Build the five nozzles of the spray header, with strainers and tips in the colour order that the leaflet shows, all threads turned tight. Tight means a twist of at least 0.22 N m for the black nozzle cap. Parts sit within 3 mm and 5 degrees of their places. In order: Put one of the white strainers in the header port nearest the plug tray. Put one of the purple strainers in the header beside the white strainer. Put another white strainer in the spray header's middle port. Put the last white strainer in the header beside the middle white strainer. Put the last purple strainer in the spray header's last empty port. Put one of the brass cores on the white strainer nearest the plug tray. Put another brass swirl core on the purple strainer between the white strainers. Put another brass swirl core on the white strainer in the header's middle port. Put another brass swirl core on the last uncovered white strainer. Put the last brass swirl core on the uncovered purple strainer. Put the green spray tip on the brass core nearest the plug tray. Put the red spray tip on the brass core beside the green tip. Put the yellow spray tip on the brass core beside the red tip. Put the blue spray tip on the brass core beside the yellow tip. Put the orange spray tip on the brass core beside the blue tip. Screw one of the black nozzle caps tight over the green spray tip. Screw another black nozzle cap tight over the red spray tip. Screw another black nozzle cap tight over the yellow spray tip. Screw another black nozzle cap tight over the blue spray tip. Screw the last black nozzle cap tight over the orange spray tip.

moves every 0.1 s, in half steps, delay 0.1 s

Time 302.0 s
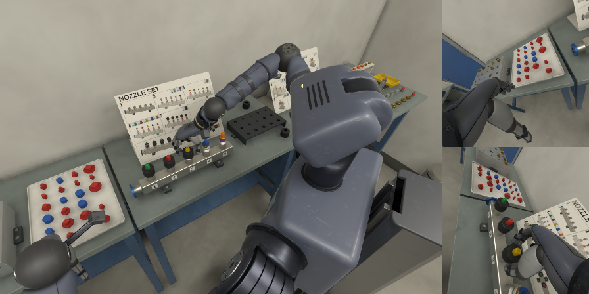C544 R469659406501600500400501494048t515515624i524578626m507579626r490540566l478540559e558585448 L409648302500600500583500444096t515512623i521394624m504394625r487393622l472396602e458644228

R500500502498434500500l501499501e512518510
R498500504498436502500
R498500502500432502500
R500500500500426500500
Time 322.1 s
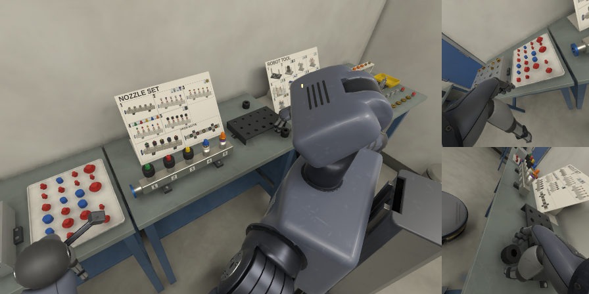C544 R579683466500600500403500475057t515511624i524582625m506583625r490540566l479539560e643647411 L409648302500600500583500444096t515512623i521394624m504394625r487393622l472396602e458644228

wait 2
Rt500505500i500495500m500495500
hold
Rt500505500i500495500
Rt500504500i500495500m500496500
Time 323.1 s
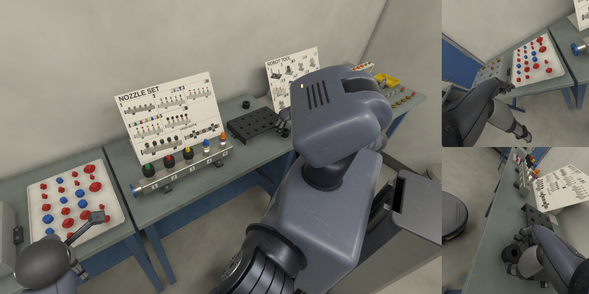C544 R579683466500600500403500475039t515519624i524572625m506574625r490540566l479539560e643647411 L409648302500600500583500444096t515512623i521394624m504394625r487393622l472396602e458644228

Ri500496500m500496500
Rt500499500i500501500m500496500
Rm500496500
Rt501507499i500497499m500498499r500500499l500500499
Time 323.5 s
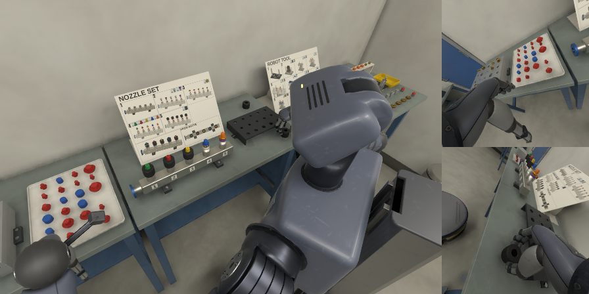C544 R579683466500600500403500475038t515519624i524572625m506570625r490540566l479539560e643647411 L409648302500600500583500444096t515512623i521394624m504394625r487393622l472396602e458644228

Rt501516497i499492499m500496499r500500497l500500497
Rt501514498i499494499m500498499
R500496500500496500500t501510498m500497499r500500497
R500486500500490500500t501511498i499494499m500495498r500500497l501501498
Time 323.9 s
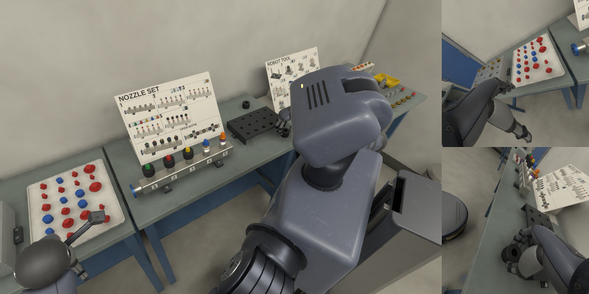C544 R579682466500600500403500474035t515522624i523571625m506571625r490540563l479539557e643647411 L409648302500600500583500444096t515512623i521394624m504394625r487393622l472396602e458644228

R500476500500480500500t501513498i500493499m500494498l501501498
R500466500500470500500r500500497l501501498
R496454498500464500500t501515497i499491498m500493498r500500497l500500498
R490440494500462500500l500500498
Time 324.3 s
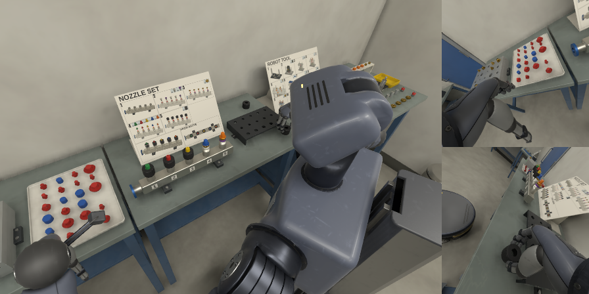C544 R579675466500600500410500456034t515522624i524571625m506570625r490540560l479540554e642643417 L409648302500600500583500444096t515512623i521394624m504394625r487393622l472396602e458644228

R474432487500462498500r500501497l500500498e487452544
R455428477500462498500t501517496i499491498m500493498l500501498
R439432468498462500500t501518496i499490498m500492498
R429440464498464500500r499501499l500501499
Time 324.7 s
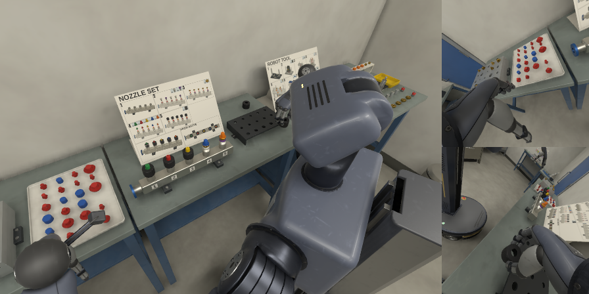C544 R570661461500600500426500432034t515522624i524571625m506570625r491541557l479541552e637633427 L409648302500600500583500444096t515512623i521394624m504394625r487393622l472396602e458644228

R425448462500464500500t502519495m500491497l500501499
R421454461500464500500t502520495i499489498r499501499
R419460459498464500500r500502499
R417464459498462500500
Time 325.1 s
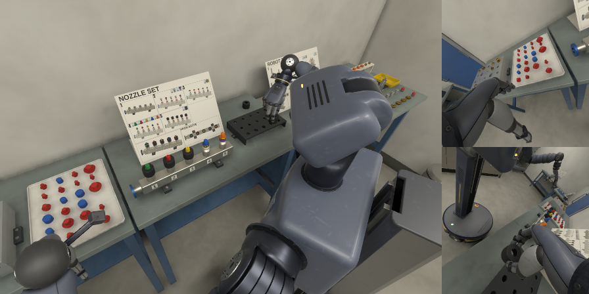C544 R553651453501600500447501415033t515522624i524571626m507570625r490542556l478542551e628621438 L409648302500600500583500444096t515512623i521394624m504394625r487393622l472396602e458644228

R417468457500462502500
R417470457500464502500
R415474457500464502500e419428539
R415476457500464500500e411424533
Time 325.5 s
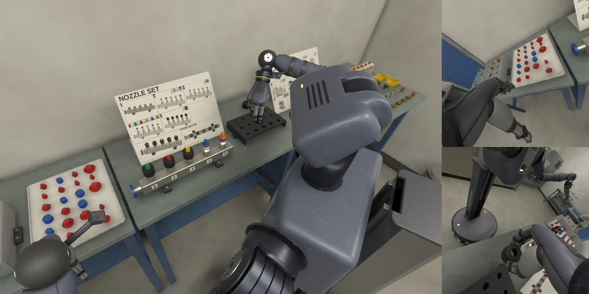C544 R535644443500600500473500404033t515522624i524570626m507570625r490543556l478542551e612606448 L409648302500600500583500444096t515512623i521394624m504394625r487393622l472396602e458644228

R415476457500464500500
R413480457498464500500
R413482455498462502500
R413486455500462502500
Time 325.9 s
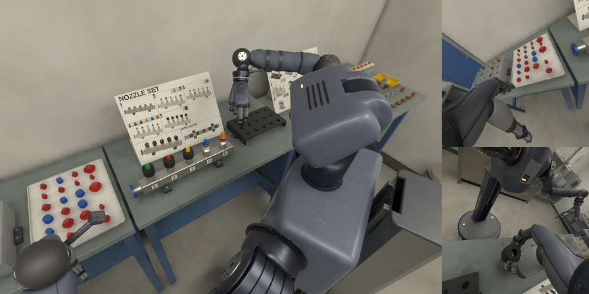C544 R517640434501600500500500400033t515522624i524570626m507570625r490543556l478542551e590593452 L409648302500600500583500444096t515512623i521394624m504394625r487393622l472396602e458644228

R413488455500464502500e384460498
R411492455500464502500e382464488
R413496457500464500500e381476482
R415502457500464500500e383490476
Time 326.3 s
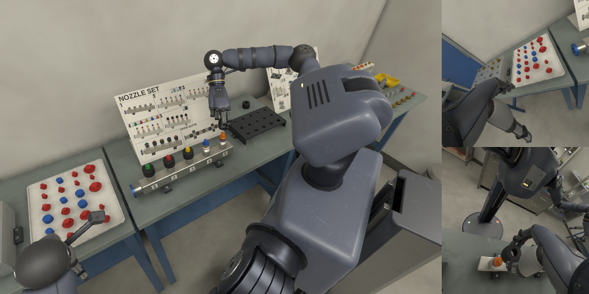C544 R498638424501600500527500404033t515522624i524570626m507570625r490543556l478542551e565586450 L409648302500600500583500444096t515512623i521394624m504394625r487393622l472396602e458644228

R425510462500462502500e395500473
R445520472500462502500e415506475
R467524483500468502500e441510482
R488524492500476500500e468510489
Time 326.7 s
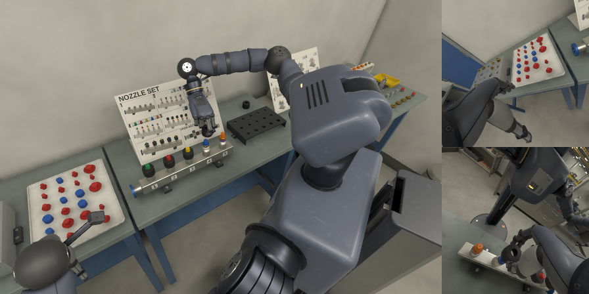C544 R485642418500600500551500414033t515522624i524570626m507570625r490543556l478542551e546587445 L409648302500600500583500444096t515512623i521394624m504394625r487393622l472396602e458644228

R500520500500484500500
R502514502
hold
R500502500
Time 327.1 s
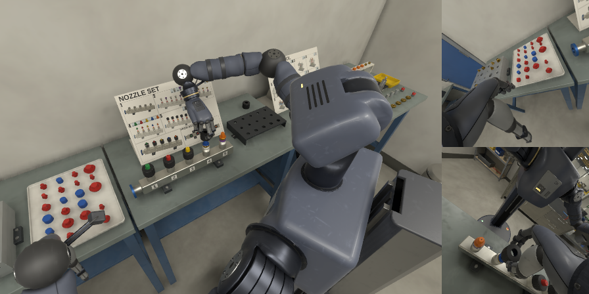C544 R485645418500600500557500418033t515522624i524570626m507570625r490543556l478542551e544588444 L409648302500600500583500444096t515512623i521394624m504394625r487393622l472396602e458644228

hold
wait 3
R502508500
R502518500t503519495i498489497
R500528500
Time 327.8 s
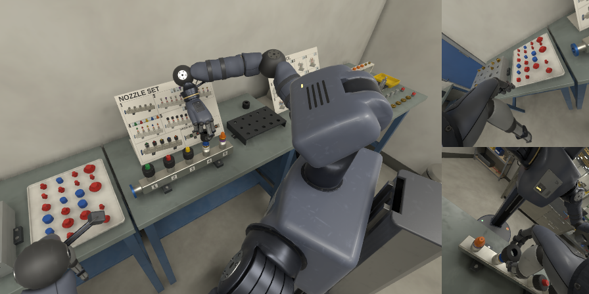C544 R485647418500600500557500418033t515522624i524570626m507570625r490543556l478542551e544589445 L409648302500600500583500444096t515512623i521394624m504394625r487393622l472396602e458644228

R500532500
R500532500
R500532500e496506500
R500526500e496504500
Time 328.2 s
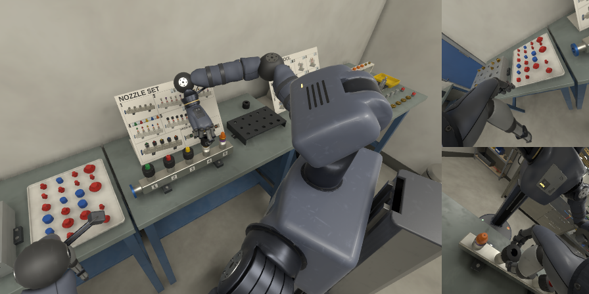C544 R485654418500600500557500418033t516522624i524570625m507570625r490543556l478542551e543592445 L409648302500600500583500444096t515512623i521394624m504394625r487393622l472396602e458644228

R500520498
R500516500
R502512500
R502508500
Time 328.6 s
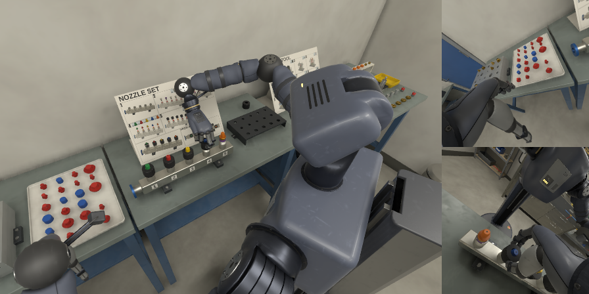C544 R485657417500600500557500418033t516522624i524571625m507570625r490543556l478542551e543594445 L409648302500600500583500444096t515512623i521394624m504394625r487393622l472396602e458644228

hold
R502504502
hold
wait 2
Re504518506
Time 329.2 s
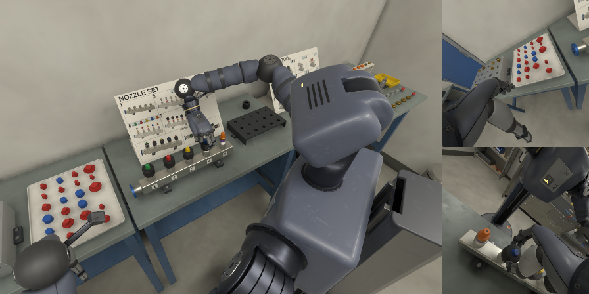C544 R485658417500600500557500418033t515522624i524570625m506569625r490543556l478542551e543594445 L409648301500600500583500444096t515512623i521394624m504394625r487393622l472396602e458644228

Re502536510
Rt502520495m499493498e504546512
Re502544510
Re502546508
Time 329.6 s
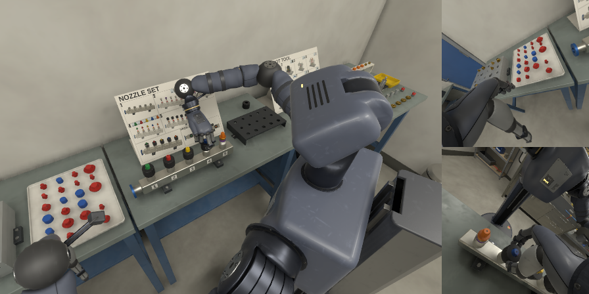C544 R485658417500600500557500418033t515522624i523570625m506570625r490543556l478542551e544602447 L409648302500600500583500444096t515512623i521394624m504394625r487393622l472396602e458644228

Re500546506
Re500534504
hold
hold
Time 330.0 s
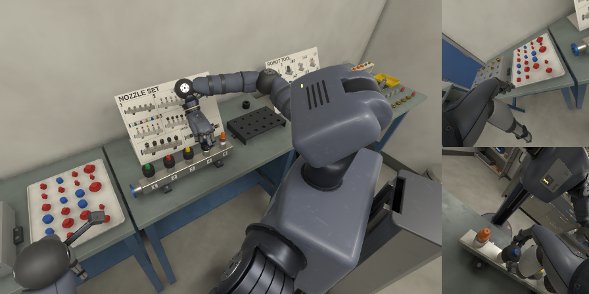C544 R485658417500600500557500418033t515522624i523570625m505570625r490543556l478542551e544608448 L409648302500600500583500444096t515512623i521394624m504394625r487393622l472396602e458644228

hold
R500502502500520500500
R502502502500546500500
R502504502500574500500
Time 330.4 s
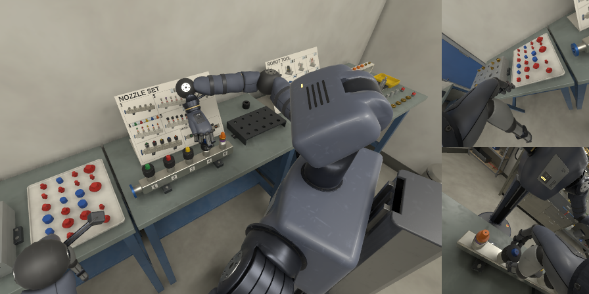C544 R485658417500600500544500410033t515522624i524570625m506570625r490543556l478542551e547609450 L409648302500600500583500444096t515512623i521394624m504394625r487393622l472396602e458644228

R502504502500596500500e581500525
R502502502500606500500
R502502502500608502500
R502502502500608502500e596492513
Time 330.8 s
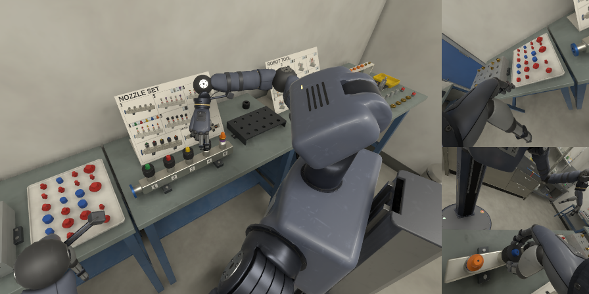C544 R485658417501600501473501404033t514522624i524570625m506570625r490543556l478542551e565609455 L409648302500600500583500444096t515512623i521394624m504394625r487393622l472396602e458644228

R502502502500606500500
R502502502500598500500e566474500
R502502500500588502500
R502502500500582502500e536470495
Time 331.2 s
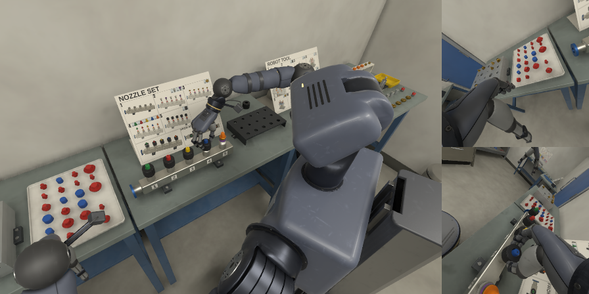C544 R485658417501600500417501445033t514522624i524570625m506570625r490543556l478542551e579604455 L409648302500600500583500444096t515512623i521394624m504394625r487393622l472396602e458644228

R502502500498580502500
R500502500500578500500
R500502500500578500500e488474496
R500502500500580500500
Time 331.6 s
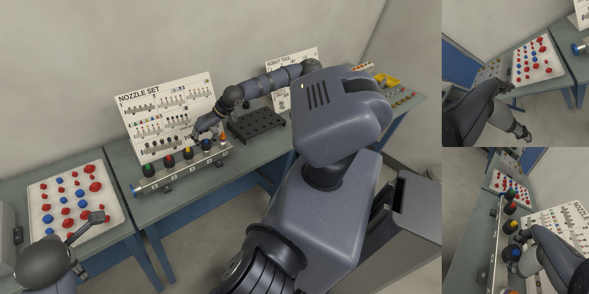C544 R485658418500600499400500498033t514522624i524570625m506570625r490543556l478542551e581599454 L409648302500600500583500444096t515512623i521394624m504394625r487393622l472396602e458644228

R500502500500584500500
R500502500500594500500
R500502500502602498500e406468487
R500502500502606498500
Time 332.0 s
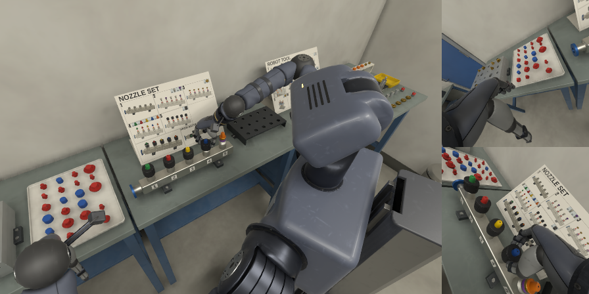C544 R485658418500600499421500561033t514522624i524570625m506570625r490543556l478542551e568594453 L409648302500600500583500444096t515512623i521394624m504394625r487393622l472396602e458644228

R500500500502608498500
R500500500500608500500e391486463
R498502500502604500500e401476457
R498500500502590498500e420458453
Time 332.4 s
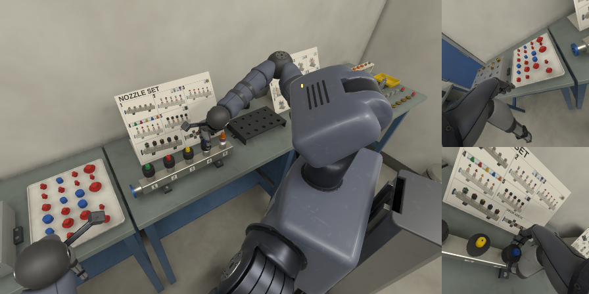C544 R485658418499600499477501597033t514522624i524570625m506570625r490543556l478542551e551592448 L409648302500600500583500444096t515512623i521394624m504394625r487393622l472396602e458644228

R500500500500570498500e445460458
R500500500500542498500
hold
hold
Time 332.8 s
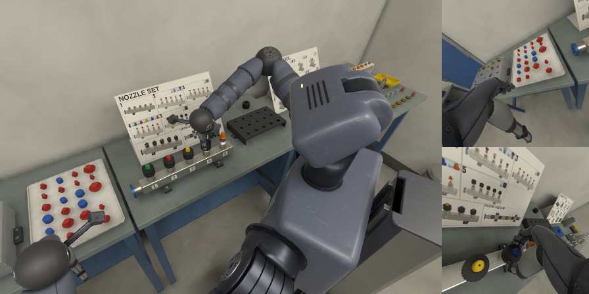C544 R485658417500600500519500598033t514522624i524570625m505570625r490543556l478542551e539585440 L409648302500600500583500444096t515512623i521394624m504394625r487393622l472396602e458644228

hold
R500500500500498500500t502515497i499491498m500494498
Rt501505499i500497499m500498499
Rt500499500i500501500m500501500
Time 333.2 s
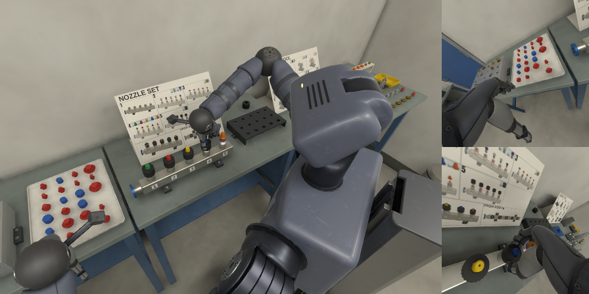C544 R485658417500600500518500598034t514522624i524571625m505570625r490543556l478542551e539585440 L409648302500600500583500444096t515512623i521394624m504394625r487393622l472396602e458644228

R500500500500496500500t500498500i500502500m500502500
R498500500500476500500t500497500i500503500m500503500
R500500500500454500500t500496500i500504500m500504500
R502500502500426500500t500495500i500505500m500506500r500498504l501498502e557494524
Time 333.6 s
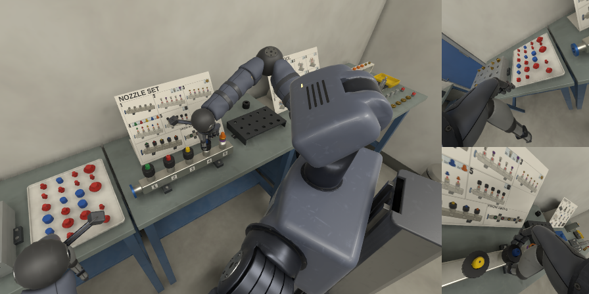C544 R485658417500600500501500600041t514518624i524574625m505573625r490543556l478542551e542585442 L409648302500600500583500444096t515512623i521394624m504394625r487393622l472396602e458644228

R502500502500402500500l500499503
R502500500500392500500t501498500m501503500r500498507l501498506e599510539
R502500500498390500500i500501500r500500504l500499504
R500498500498392500500t501500500r500500504e611528530
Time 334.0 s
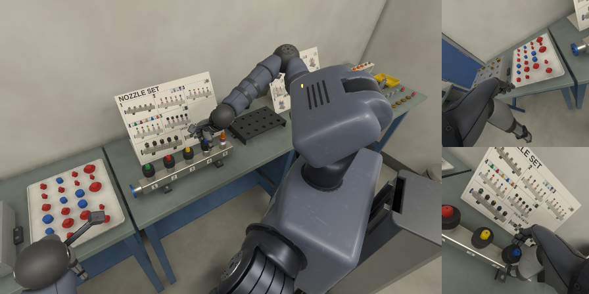C544 R485658417501600500432501574048t515515624i524578625m506578625r490541562l479540556e561587450 L409648302500600500583500444096t515512623i521394624m504394625r487393622l472396602e458644228

R500500500500394502500r500500502l500500502
R500498500500404502500r500500502e582518511
R500500500498416502500r500500502l500500502
R500498500498424500500e536506501
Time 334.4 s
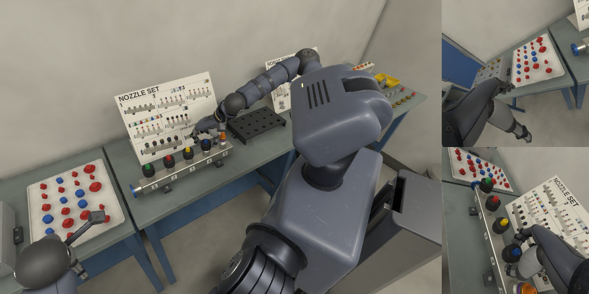C544 R485658417501600500401501512048t515515624i524578625m506578625r490541565l479540558e578591453 L409648302500600500583500444096t515512623i521394624m504394625r487393622l472396602e458644228

R500500502498428500500r500499501
R498498502498428502500l501499501e514530508
R498500502498428502500
R500500502498426500500
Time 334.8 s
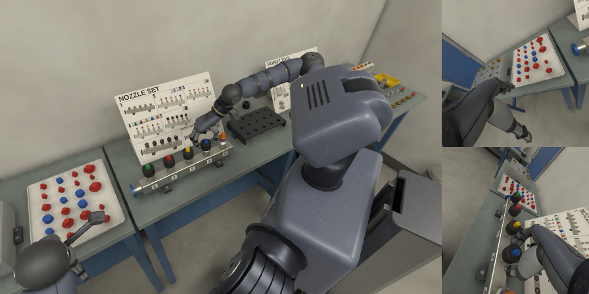C544 R485658417500600500406500466048t515515624i524578625m506578625r490540566l479539559e581594453 L409648302500600500583500444096t515512623i521394624m504394625r487393622l472396602e458644228

R500500500500420500500
R500500498500414500500
R498500500500404500500
R498500500500394500500e416514495
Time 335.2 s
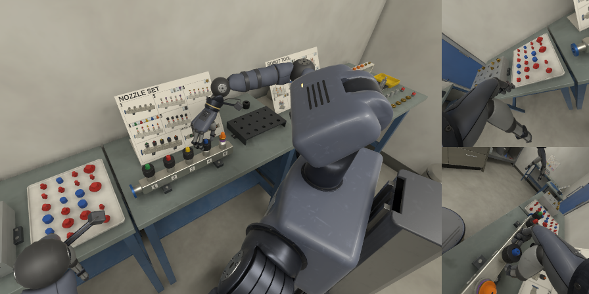C544 R485658418501600500449501414048t515515624i524578625m506578625r490540566l479539560e571602455 L409648302500600500583500444096t515512623i521394624m504394625r487393622l472396602e458644228

R500502498500390500500
R500500498500390500500
R500500500500390500500e399502473
R500500500500394500500
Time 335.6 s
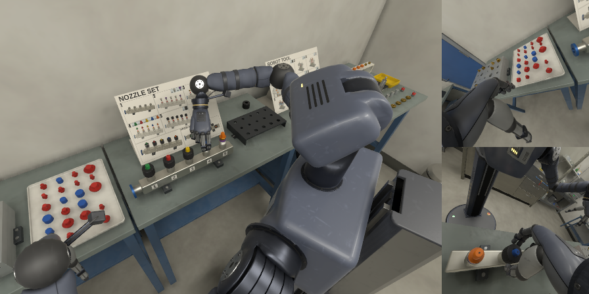C544 R485658417500600499527499404048t515515624i524578625m506578625r490540566l479539560e552604451 L409648302500600500583500444096t515512623i521394624m504394625r487393622l472396602e458644228

R500500500502410498500
R500502500504434498500e449498478
R500500502504466500500
R502500502502488500500
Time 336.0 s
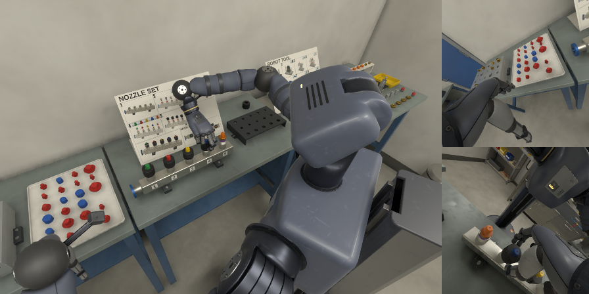C544 R485658417500600500569500428048t515515624i524578625m506578625r490540566l479539560e541604447 L409648302500600500583500444096t515512623i521394624m504394625r487393622l472396602e458644228

hold
hold
R498500500500502500500t500505500i500495500m500495500
R498500500500504500500
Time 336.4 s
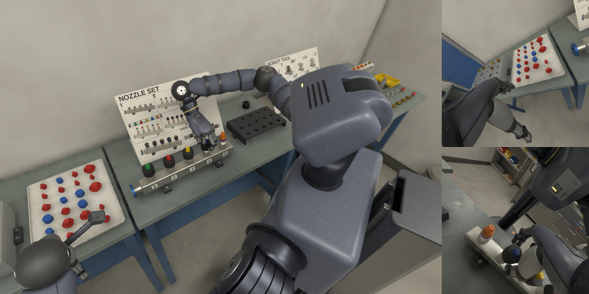C544 R485658418500600500570500428047t515516624i524577625m506577625r490540566l479539560e541604446 L409648302500600500583500444096t515512623i521394624m504394625r487393622l472396602e458644228

R500500500
Rt500504500i500495500m500495500
Rt500504500
R500500500500502500500i500496500m500495500
R500500500500504500500i500499500m500499500
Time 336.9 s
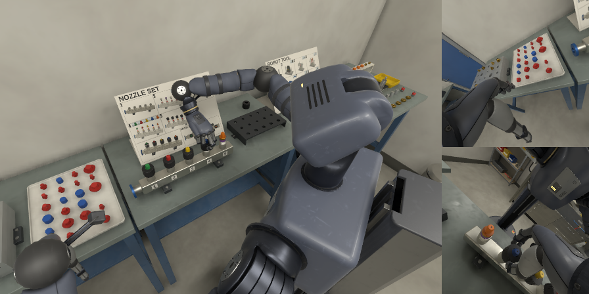C544 R485658417500600500568500427037t515520624i524571625m506572625r490540566l479539560e541604447 L409648302500600500583500444096t515512623i521394624m504394625r487393622l472396602e458644228

R500500500500508500500t501511498i499495499m500495498r500501498l500501498
R500500502500526500500t501519496i499492498m499492497r500500497l500500497
R500500500500548500500t502520495i499491498m499491497l501500497e534496515
R500500500500574500500t502520495i499489498m499489497r500500497l501500497
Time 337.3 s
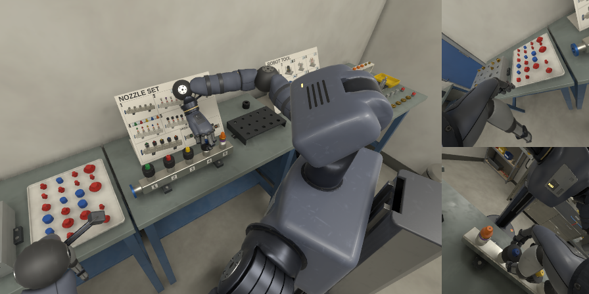C544 R485658418500600500558500418034t515522624i524571625m506571625r490540564l479539557e545604448 L409648302500600500583500444096t515512623i521394624m504394625r487393622l472396602e458644228

R500500500500596500500r500500497e579498528
R502500500500608502500l500500498
R500500500500610502500r500500497l500500498e599490521
R500500502500610500500
